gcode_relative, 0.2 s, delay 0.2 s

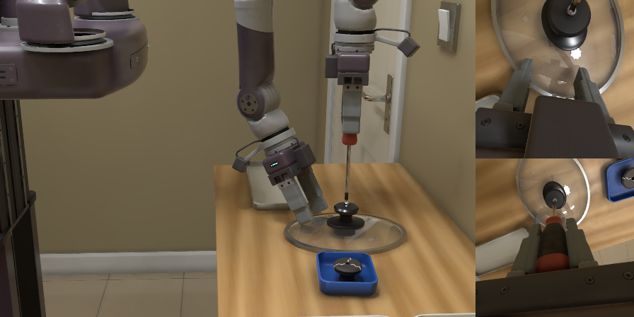R 502 -94 204, 1 -2 -100, -22 -97 1, 30. L 447 -59 31, 42 -28 -86, -53 -85 2, 56. Base. Camera 266 -1125 476, 4 95 -31, 100 -4 0

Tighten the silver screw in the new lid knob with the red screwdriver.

T1 G91 G1 X1.1 Y-0.6 Z-0.7 A0.0 B0.0 C0.0 S0.0
T2 G91 G1 X0.0 Y0.0 Z0.0 A0.0 B0.0 C0.0 S56.1
